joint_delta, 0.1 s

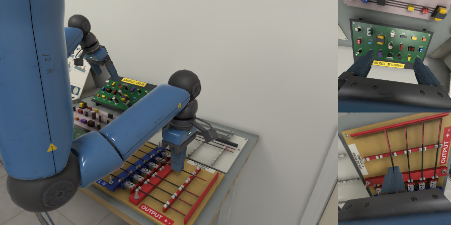R joints 9 -10 122 0 -112 -101, 362 -258 857, 1 0 -100, -100 -4 -1, 2. L joints 3 9 121 0 -100 -3, 550 239 986, 50 3 -87, -1 100 3, 94. Torso joints 692. Base. Camera -60 -505 1223, 76 51 -40, 58 -82 5

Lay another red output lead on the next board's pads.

R503492491500514497498 B500500500
